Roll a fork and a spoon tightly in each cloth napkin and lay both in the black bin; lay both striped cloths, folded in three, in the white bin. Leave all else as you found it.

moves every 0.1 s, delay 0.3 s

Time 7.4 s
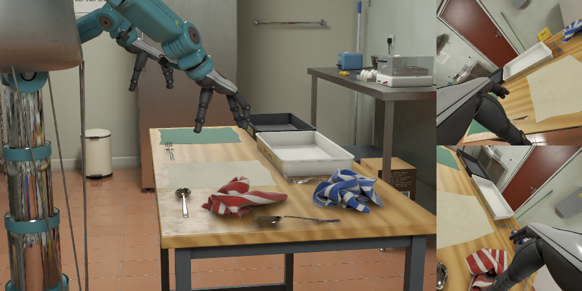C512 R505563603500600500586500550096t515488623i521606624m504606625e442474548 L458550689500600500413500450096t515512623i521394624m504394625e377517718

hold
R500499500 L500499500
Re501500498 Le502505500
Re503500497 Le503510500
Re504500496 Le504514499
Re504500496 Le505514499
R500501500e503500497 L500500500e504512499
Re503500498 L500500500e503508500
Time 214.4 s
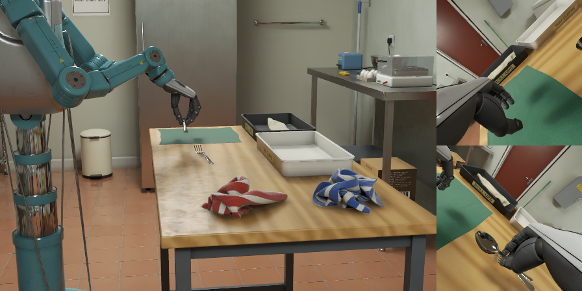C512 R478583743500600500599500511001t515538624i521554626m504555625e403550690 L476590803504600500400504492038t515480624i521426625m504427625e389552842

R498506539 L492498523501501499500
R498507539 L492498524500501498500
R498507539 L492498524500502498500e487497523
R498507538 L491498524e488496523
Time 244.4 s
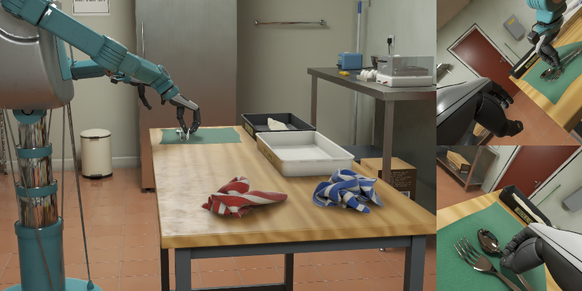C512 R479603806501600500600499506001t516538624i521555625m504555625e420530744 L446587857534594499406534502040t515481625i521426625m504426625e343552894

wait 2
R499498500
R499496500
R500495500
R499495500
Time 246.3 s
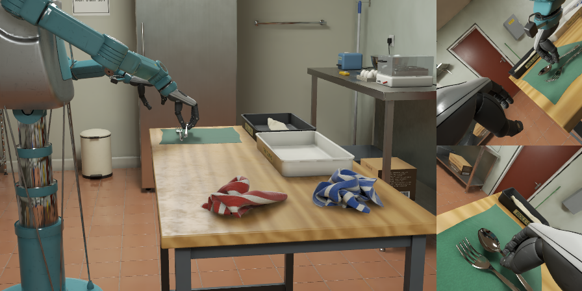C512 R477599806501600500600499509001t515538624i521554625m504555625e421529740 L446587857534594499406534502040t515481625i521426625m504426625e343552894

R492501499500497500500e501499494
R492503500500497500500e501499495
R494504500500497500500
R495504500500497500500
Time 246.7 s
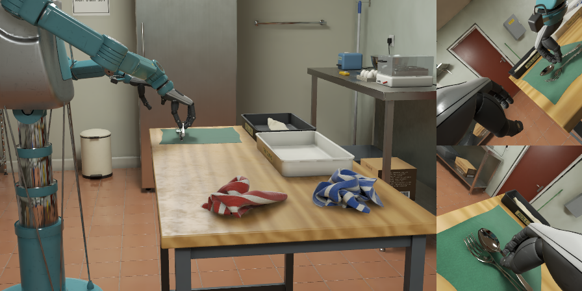C512 R473599806501600500599499513001t515538624i521554625m504555625e421530737 L446587857534594499406534502040t515481625i521426625m504426625e343552894

R496504500500498500500
R497505500500498500500
R498505500500498500500
R500504499
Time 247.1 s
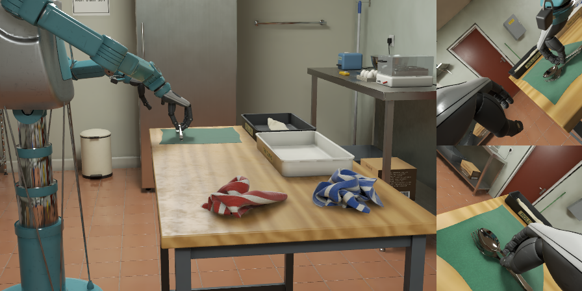C512 R471601806501600500599499517001t515538624i521554625m504555625e421530736 L446587857534594499406534502040t515481625i521426625m504426625e343553894

hold
R500501500t499508498m500496499
hold
hold
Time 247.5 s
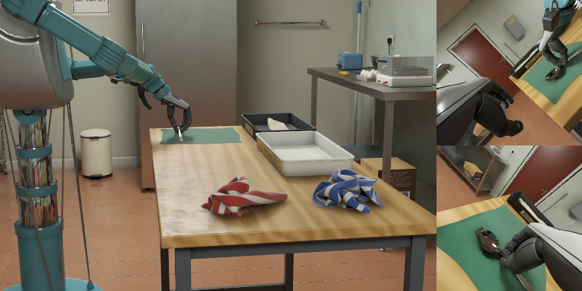C512 R471602806501600500598499519001t515538624i521554625m504555625e421531736 L446587857534594499406534502040t515481625i521426625m504426625e343553894

Rt500506498i500496499m500497499
Rt500502499i500499499m500499499
Rt500499500i500501500m500501500
Rt500499500m500502500
Rt500499500i500502500m500502500
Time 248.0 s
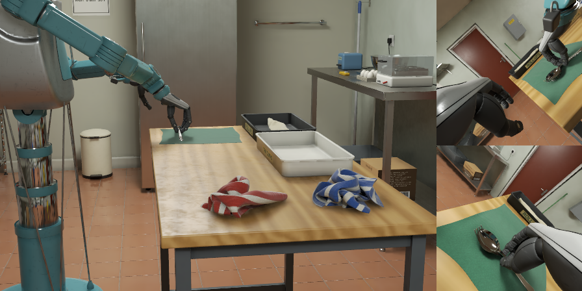C512 R471602806501600500598499518002t515537624i521555625m504554625e421531736 L446587857534594499406534502040t515481625i521426625m504426625e343553894

Rt500498500i500503500m500503500
Rt500495500i500506500m500507500
Rt500492500i500509500m500509500
hold
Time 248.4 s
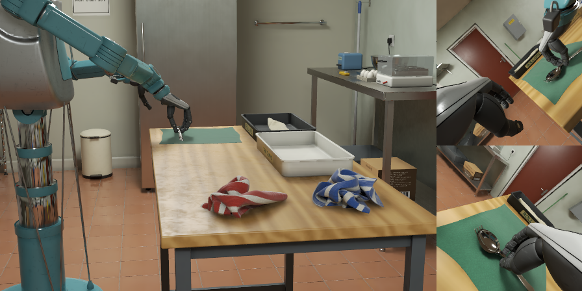C512 R471602806501600500598499518006t515535624i521557625m504557625e421531736 L446587857534594499406534502040t515481625i521426625m504426625e343553894

hold
hold
hold
hold
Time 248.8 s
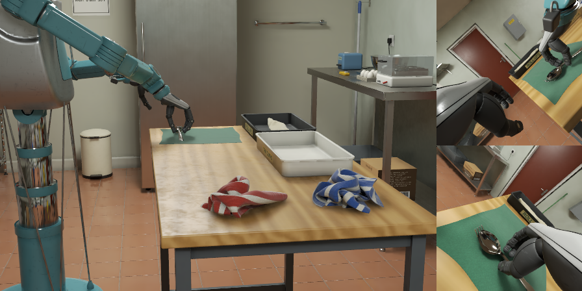C512 R471602806501600500598499519023t515528624i521566625m503566625e421531736 L446587857534594499406534502040t515481625i521426625m504426625e343553894

Rm501500500
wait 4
R499492498500499499500 L501502493500501501500t500505500i500495500m500495500
R497484495501499498500 L502503486500501502500t500511500i500489500m500489500
R495482489501499497500 L503503482500500503500t500515500i500485500m500485500
R492485485501499497500t500497500i500503500m500503500 L503504481500500503500t500512500i500488500m500488500
R490489481501498497500t500491500i500509500m500509500 L503505481500500503500
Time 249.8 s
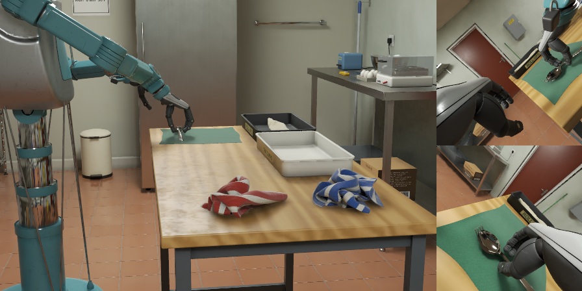C512 R470600805502600500598498519023t515528624i521566625m504566625e421530733 L446587855533594499406533502045t515483625i521423625m504423625e344554893

R489493479501499497500t500486500i500514500m500514500 L503505481500500503500
R488497478500499497500t500483500i500516500m500516500e497498474 L503506481
R488500477500499497500t500486500i500513500m500513500e495498475 L503507481500500502500
R488502478501499497500e493500475 L503508482500500503500
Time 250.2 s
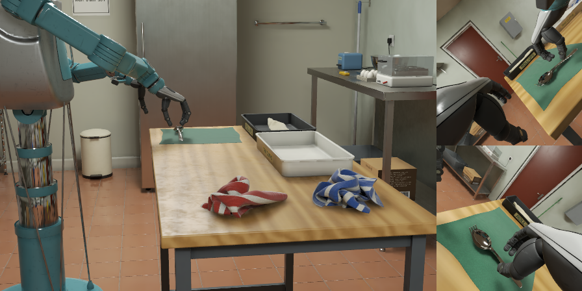C512 R467594799507600502597493521035t515522624i521572625m504572625e421529722 L447589847529596499404529502072t515497625i521409625m504409625e348557886

R488504478501499497500e491502476 L503508482500500503500
R489506479501498497500e491502478 L502510483500500503500
R490506480501499497500 L503510485500500503500
R491507482500499497500 L502510486
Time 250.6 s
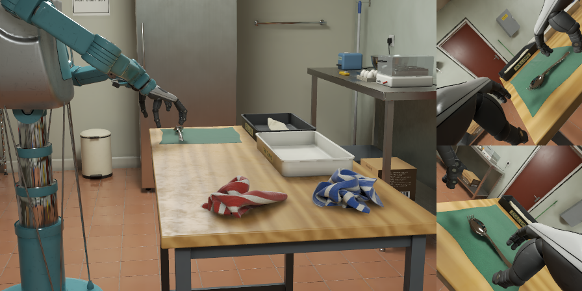C512 R462594789512599503597488522065t515507625i521587625m504587625e418529712 L448592839526597499403526502073t515497625i521409625m504409625e351559880

R491508483500499497500 L502510487500500502500
R492508485 L501510489500500502500
R493509487501499498500 L501509492500500502500
R495508490 L501507493
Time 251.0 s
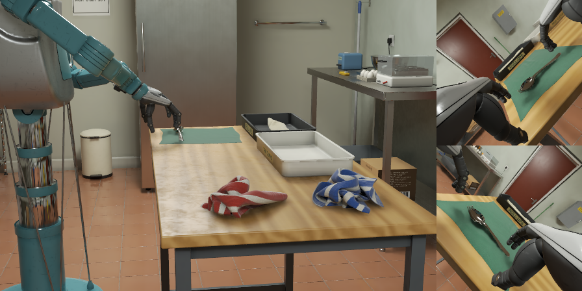C512 R458597781516599504596483524066t515506625i521587625m504587625e413530704 L449597833522598499403522502073t515497625i521409625m504409625e354561874

R496507492500500498500 L501507495500500501500
R498504495 L501505496
R499503497 L501503498500500501500
hold
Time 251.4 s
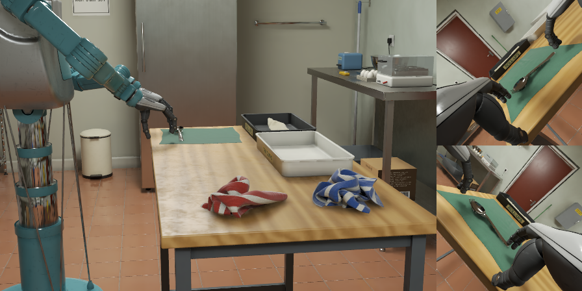C512 R455600776519598505595481525066t515506625i521587625m504587625e410532700 L449600829520598499402520502073t515497625i521409625m504409625e355561871

hold
R500500500
hold
R500501500i500499500 L500501500t500503500i500498500m500497500
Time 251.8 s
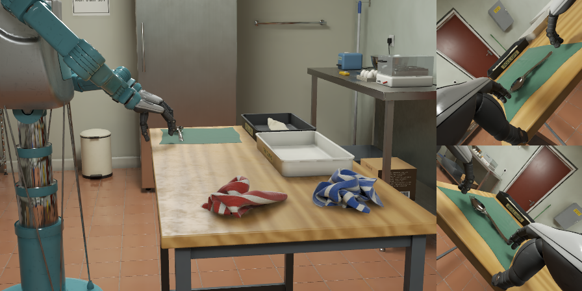C512 R455601775520598505595480525066t515506625i521587625m504587625e410532699 L449601829519598499402519502073t515497625i521409625m504409625e355562871

R500505500t501505500i500496500m500498500 L501505500
R499509500t500502500i500499500m500499500 L501509501i500498500e502500502
R499511500500499499500 L501511501
R500511500t500499500 L502511502500500501500
R500509500 L501509501
R500506500e501500502 L501506500
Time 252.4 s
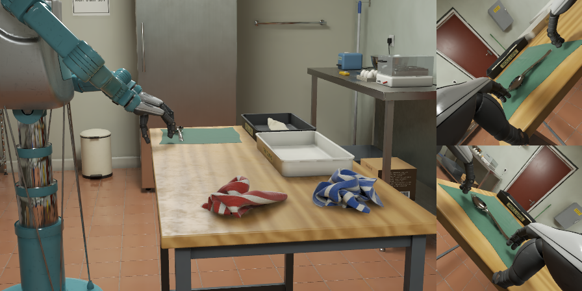C512 R454605775520598505595479525062t515508625i521586625m504586625e409534700 L450605829519598499402519502079t515500625i521407626m504406625e356562871

R500503500 L500504500
hold
hold
R499501500501500500500t500501500i500498500m500499500 L499501500500500500500
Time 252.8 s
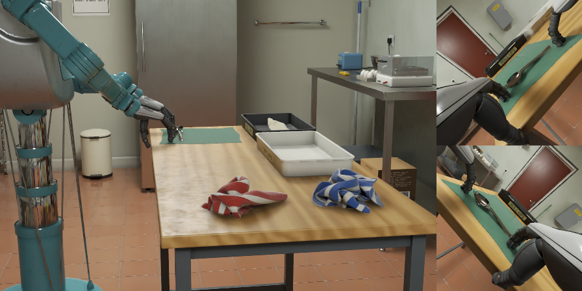C512 R455607775521598505594479525063t515508625i521586625m504586625e409534701 L450607829518598499402518502079t515500625i521407626m504406625e356562870

R498501500501500499500t500507500i499494500m500497500 L497501500500500499500t501494500i500504500m500502500
R497501499501500498500t500503500i500497500m500496500 L496501500500500498500t500499500i500502500
R497501499t500507500i500495500 L496501500500500498500t500496500i500504500m500505500
R497501499500500498500t501515498i500490499m500493499 L497501500500500498500t500496500i500504500m500505500
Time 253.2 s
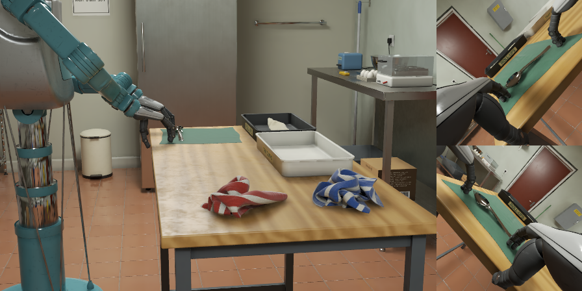C512 R454607775522597506594478525060t515509625i521584625m504586625e408535700 L450607829519598499402519502077t515499625i521407626m504406625e355562870

R497501499500500498500t501516498i500488499m500493499 L497501499500500498500t500496500i500504500m500505500
R498501499501501498500t501521496i499485498m500491499 L496501499500500498500t500496500i500504500m500505500
R499501499501501497500t501513498i500491499 L497501499500500498500t500496500i500504500m500505500
R499502499500500497500i500493499m500496500 L497501500500500498500i500505500m500505500
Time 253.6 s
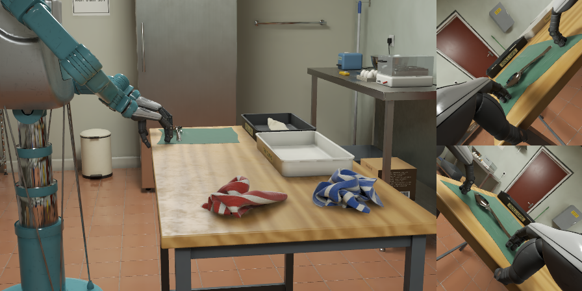C512 R453607775525597506593474525045t515518624i521577625m504580624e407536700 L448608829522597499403522502068t515495625i521412625m504410625e353562870

R500502499500500497500t500508499i500495500m500497500 L497501500500500497500t500497500i500505500m500505500
R499502499501500497500t500506499i500496500 L497501500500500497500t500497500i500505500m500505500
R499502499501500497500t500506499 L497501500500500497500t500496500i500505500m500505500
R499502499501500497500t501508499i500495499m500498500 L496501500500499496500t500496500i500505500m500505500
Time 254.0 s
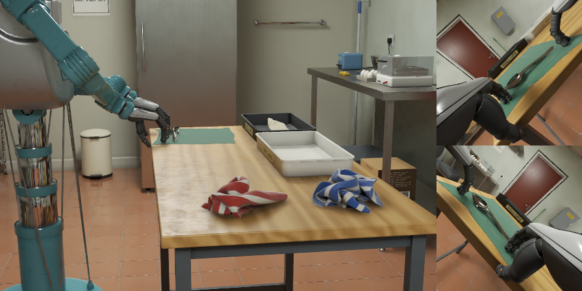C512 R452607775529595508592470524035t516522624i521571624m504573624e405537699 L447608829526597499404526503060t515491625i521418625m504415625e350562870

R498502499501500497500t501508499i500494499 L496501500500499496500t500494500i500505500m500505500
R498502499501500496500t501512498i499492499m500497500 L496501499500500496500t500496500i500505500m500505500
R498502500501500495500t501514497i499491499m500496500 L497501500500500496500t500496500i500505500m500505500
R498502500501500495500t501516496i499489498m500495500 L497501500500500495500t500496500i500505500m500505500
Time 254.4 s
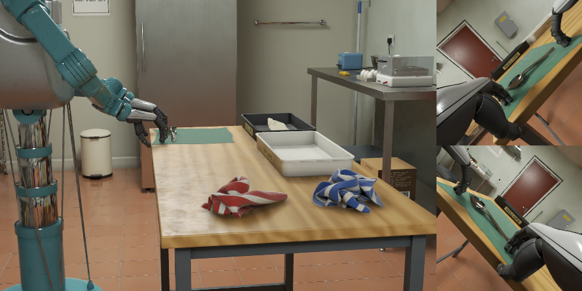C512 R451607775534594509591465524030t515525623i521569624m504571624e403538699 L445608829531595499405531502050t515486625i521422626m504420625e346563869

R498502499501500495500t502517495i500488497m500495499 L497501500500500494500t500496500i500506500m500505500
R499502499501501495500t501510498i500493499m500497500 L496501500500500493500t500496500m500505500
R499503499501501494500t500503500i500498500m500500501 L496501500500500493500t500495500i500506500m500505500
R499503499501500494500t500500501e497504503 L496501499500500492500t500495500m500505500
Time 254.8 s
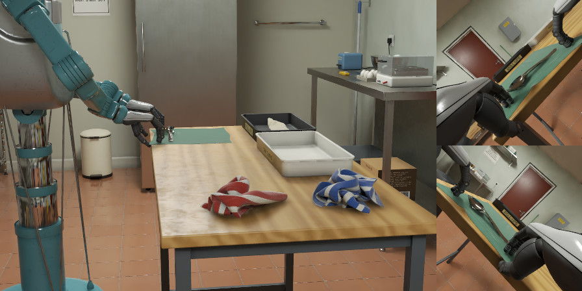C512 R449607775540591511588458523017t516532623i521563624m504566624e401540698 L444608829538592499408539502039t515481625i521428626m504426625e341563868

R499503499501500493500t500501500i500498500m500500501 L496501500500500491500t500495500i500505500m500505500e485500489
R499503499502500492500m500499500 L496502500500500490500t500495500m500505500e486500489
R497502499502500492500i500497500 L496502500500500490500t500498499i500503499m500501499e488500490
Rt500502500m500498500 L497502499500500494500t500492498i500507498m500503499
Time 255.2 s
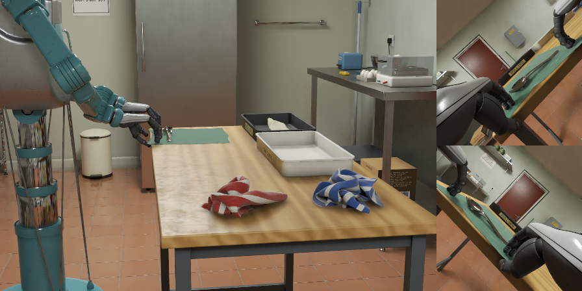C512 R449608774549586513584450522017t516532623i521563625m504566625e399542699 L443608828549587499413549502028t515476625i521433626m504432625e335563864

L499501499t500498500i500501500m500502500
Rt500502500i500497499 Lt500497500i500503500m500501500
R500501500500500500500i500496499m500499500 Lt501493498i499507498m500503499
Lt500501500i500499500m500501500
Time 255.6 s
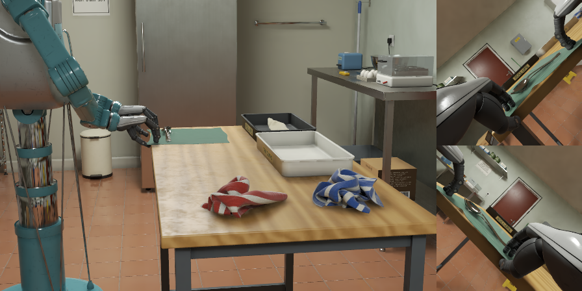C512 R448608774555582514580443521014t516534623i521562625m504564625e397544700 L442608828557582499418557502018t515469624i521437625m504435625e332563861

Rt500501500i500498500
R501501500500500500500t499500500
Rt499499500i500499500 Li500498500
Li500499500
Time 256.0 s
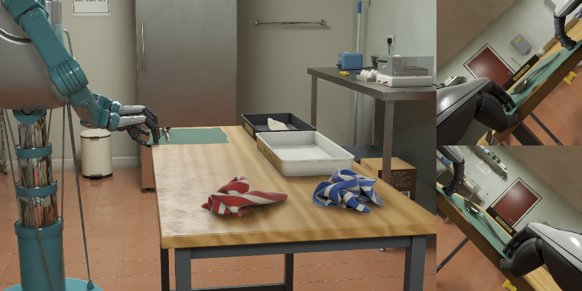C512 R448608774555582514580443521013t516534623i521561625m504563625e397544700 L442608828557582499418557502017t516469624i521437625m504436625e332563861

R500502500500500499500t500502500i500497500m500499500 L500501501500500498500i500501500
R498502499501500496500t500504499i500497499 L498501501500500495500t500495499i500505499m500501500e496500497
R496502499502500494500i500497499 L496501500500500494500t500499500i500502500m500502500e496499499
R496501499502500494500i500496499m500499500 L496500499500500494500t500497500i500504500m500505500e498499503
R496500500501500496500t500503500i500496499m500498500 L497499499t500498501i500504500e500499505
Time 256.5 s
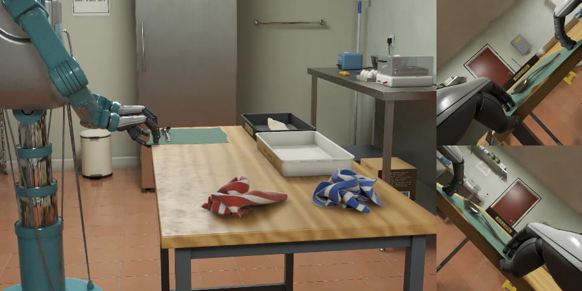C512 R448608774556581515579442521013t515533623i521561625m504563625e397545700 L441608828559581499419559502020t515471624i521436625m504435625e330563860

R497500500t500503500i500496499 L497499499i500505500m500505500e500500506
R498499499499500502500t500504499i500496499m500498499 L498498500500500503500t500497500i500505500m500505500e499500504
R499498499498500506500t500505499i500495499m500498499 L499498501500500506500t500495500i500505500m500506500e499500501
R500497500498500507500t500505498i499495498m500497499 L499498500500500506500i500506500m500506500
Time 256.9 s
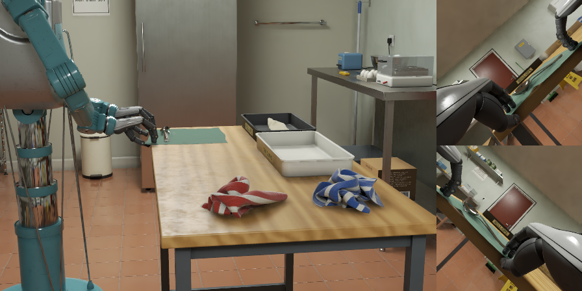C512 R446608774562577516574436520007t516537623i521558625m505561625e395546701 L440608828564577499423564502012t515467624i521440625m504439625e330563862

Rt501505499i499495499 L499499499500500504500t500496500i500506500m500507499
L500500500t500496500i500507499m500508499e503500505
R500499500m500499500 L500501500t500495500i500508498m500508499e503500504
Rt501505498i500495498m500498500 Lt499494500i499505499m500505499
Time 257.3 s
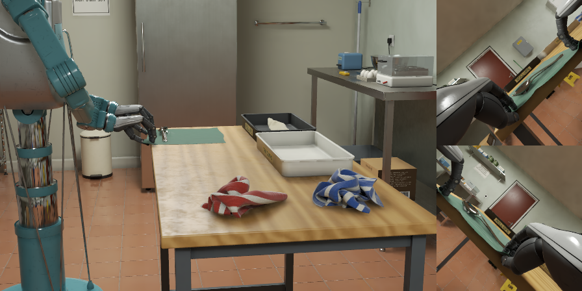C512 R446607774556581515578442521000t516542622i521555624m505558624e396544699 L439607828559581499419559502004t516463624i521445626m504443627e330563863

Ri500494498 Lt499493499m500502498
Rt501506498 Lt500493499
Lt501488496i499510497m501508497
Rm500499500 Lt503479491i498517493m501511495
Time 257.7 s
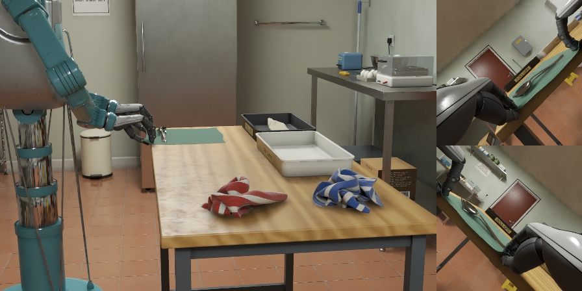C512 R446607774556581515579442521000t515541622i521555624m505556624e396544699 L439606828559581499419559502000t515461625i522448626m504447627e330563864

L500502501t504471486i497522490m501514494
R501497500500500502500 L500500501500500502500
R501494500499500504500 L500497501500500504500
R502493500499500504500 L502495501500499505500t504473487i495521490m502512494
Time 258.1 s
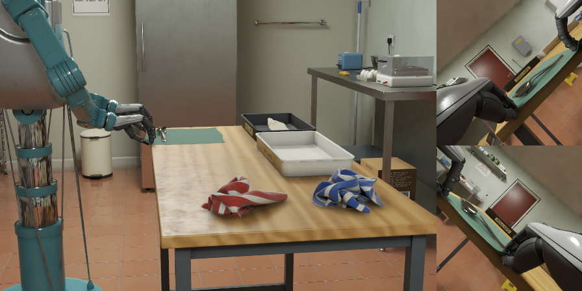C512 R446607774556581515579442521000t516541622i521555625m505556624e396544699 L439606828559581499419559502000t515457625i524449626m504448627e330563864

R502493500499500504500 L503493500500500505500
R502493500499500504500 L502493500500500505500
R502493500498500505500 L502493500500500505500
R503493500498500505500 L503493500500500505500
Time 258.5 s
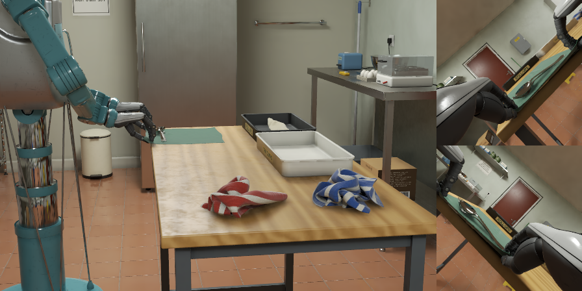C512 R446604774552584514581446521000t516542622i521555625m505555624e397542697 L440605828554584499416554501000t514456624i523449626m502451626e332563867

R503494500499500504500 L504494501500500504500
R502497500
hold
Rm500499500
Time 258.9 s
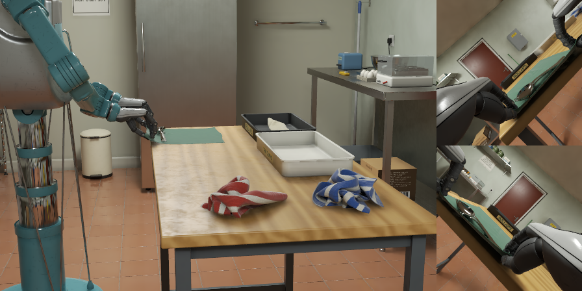C512 R447602774546588512585452523000t516542622i521555625m505555624e399540696 L441602828548588499412548502000t514456624i522450626m502451626e336562870

hold
Ri500494498
R503498500499500504500 L503497501500500504500
R506495500497500509500 L506495501500500509500
R509494501496500511500t501508498i499493498 L509494501500500512500
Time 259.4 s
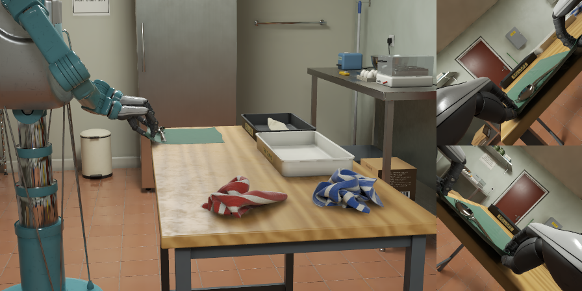C512 R447601774546588512585453523000t516542622i521555625m505555624e399540696 L441601828547588499412547502000t514456624i522450626m502451626e337562870

R510495501497500512500 L509495501500500513500
R509495501497500512500m500499499e516486503 L509495502501500513500
R509495501497500512500t501511496i499490496m500497499 L509495502500500512500
R510496501496500512500t501514494i499487495m500496499 L510496501500500512500
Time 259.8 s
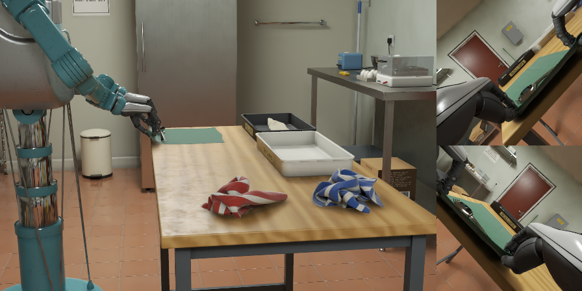C512 R449600774534593509590465524000t516542623i521555625m505554624e404536696 L443600828535593499407535502000t514456624i522450626m502451626e345562873

R511497501496500512500t502517493i499486494m500496499 L511497502500500512500
R511498501497500512500t502519491i498484493m500496498 L511498502500500512500
R511498501497500512500t502522490i498482492m500496498 L510499502500500513500
R510499501497500512500 L510499502501500513500
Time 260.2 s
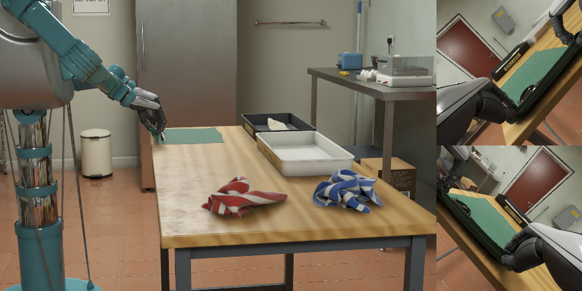C512 R453598774517598504595482525000t516542623i521554625m505552623e410530698 L446598829518598500402518502000t514456624i522450626m502451626e356561873

R510500501497500512500 L511499502501500512500
R511501500496501511500 L511501502500500512500
R511501500496501511500m500496498 L511502502500500512500
R508501500498500508500 L507501502500500508500
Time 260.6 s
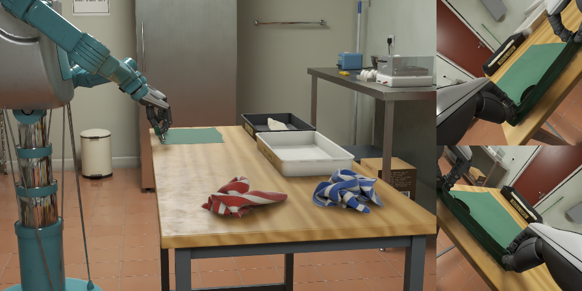C512 R456598775500600500597500526000t514543623i517555625m504551623e415526701 L450598829500600500400500502000t514456624i522449626m502451626e367559871

hold
R500500499
hold
hold
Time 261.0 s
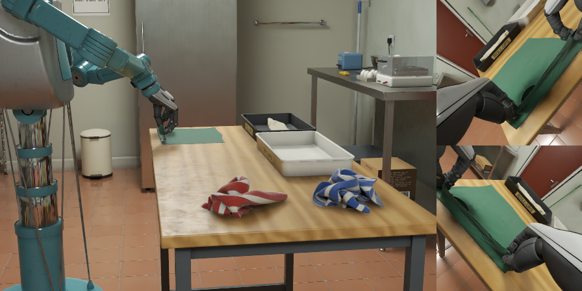C512 R460598776486599497596514526000t514543623i517555625m504551623e418524705 L453598829486599500401486503000t514456624i522450626m502451626e374556869

R504502499498500503500 L504502501501500504500e510495501
R507502500497500507500e509493511 L508502501501500508500e520490500
R509502501497500509500 L510501501500500509500e523488498
R510501501497500509500 L509502501500499509500e522488497
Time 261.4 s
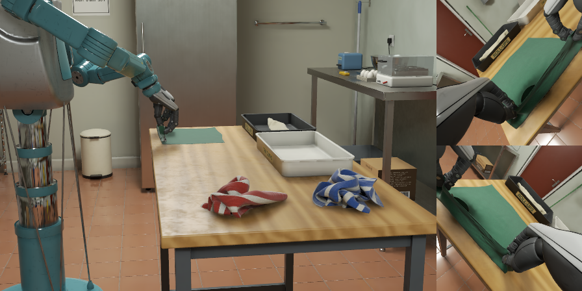C512 R459598776486599497596515526000t514543623i517555625m504551623e419523705 L453598829485599500401485503000t514456624i522450626m502451626e376556869

R509502501497501509500 L508502501501499509500
R508502501497501509500 L509502501501500509500
R508502501497500509500 L509502501500500509500
R509502501498500509500 L509503501500500510500
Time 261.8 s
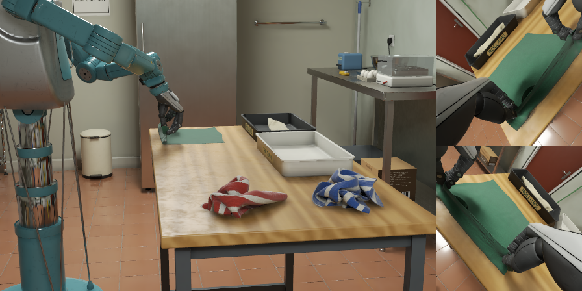C512 R463598776473596493593528525000t514544622i517555625m504551623e423521712 L456598829472596501404472502000t514456624i522450626m502451626e385551867

R509503502498500509500t504515494i503485494m501498499 L508503501500500510500
R508503502497500509500t503512495i503487495m501499500 L508503501500500509500
R508503501497500509500t502507498i502490497m501500501 L508503501500500509500
R508503501498500509500 L508503500500500509500
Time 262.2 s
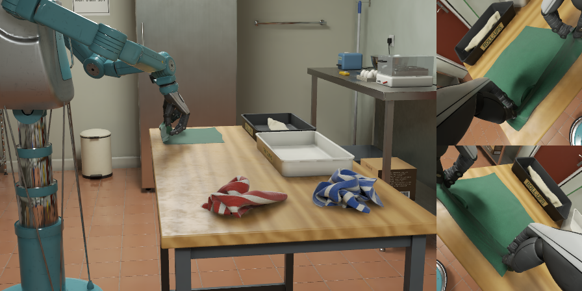C512 R466599777460591490588541523000t514544622i517555625m504551623e425520719 L459599830459591501409459502000t514456624i522450626m502451626e393545862

R508504501497500509500 L508504500500500509500
R506504502497500508500t501510496i500488495m500499499 L507504501500500508500
R503502501499500505500m500498499 L504502501500500505500
R501501500t501509497i499489496m500499499
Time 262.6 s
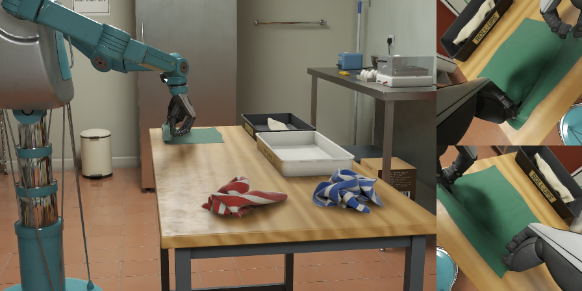C512 R469600777448584487582554521000t515543623i521555626m505552624e426521730 L462600830446584501416446502000t513456624i522450626m502451626e401537856

hold
hold
hold
hold
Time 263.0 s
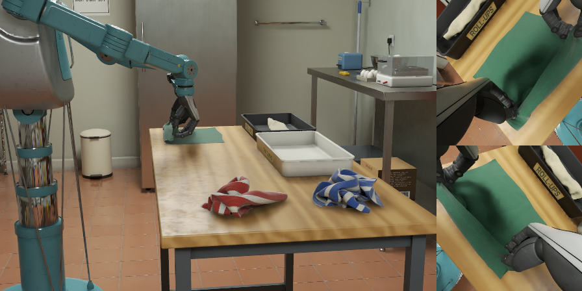C512 R469601777443581485578559521000t515543623i521555626m505552624e426521735 L463601830441581501419441502000t513456624i522450626m502451626e405533853

hold
R501500499
hold
hold
hold
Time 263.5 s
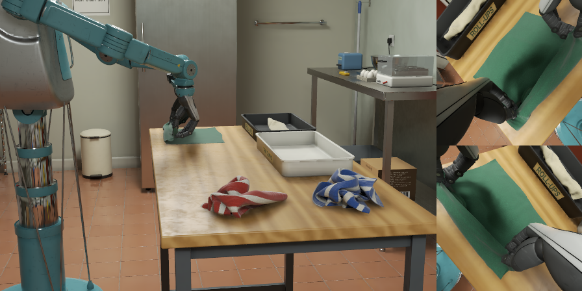C512 R470601777443581485578559521000t515543623i521555626m505552624e426521735 L463601830441581501419441502000t513456624i522450626m502451626e404534853

B504500500
B516499500
R501501500 B531499500
B538499500
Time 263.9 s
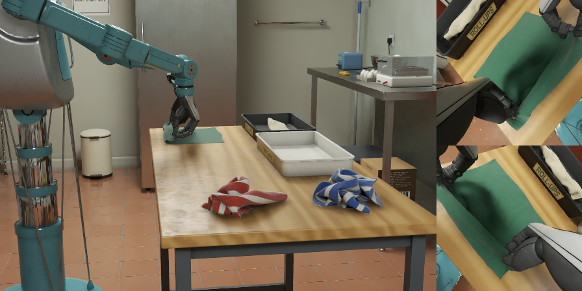C512 R470601777443581485578559521000t515543623i521555626m505552624e427521735 L463601830442581501419442502000t513456624i522450626m502451626e405534853

B534499500
B520499500
hold
hold
